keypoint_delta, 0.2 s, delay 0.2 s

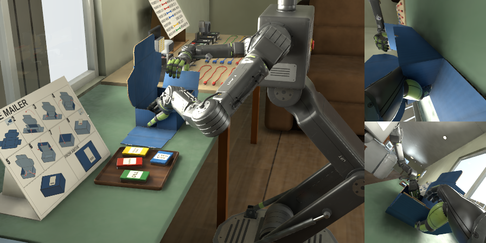R -19 620 2023, -20 71 -68, -20 -70 -68, 68, tips 15 4 125, 21 87 125, 4 87 126, -12 88 122, -28 89 109. L -125 707 1755, -71 68 17, -31 -8 -95, 0, tips 16 -40 124, 20 -53 125, 4 -51 125, -12 -50 120, -27 -49 109. Base. Camera 727, 0 37 93, 100 1 0

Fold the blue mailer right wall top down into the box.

R483479445498496496500502503t500505500i500500500m500499500r500500500 L503519496494491501494492501t503471486i500515494m501505497r499500500l500500500 B500500500
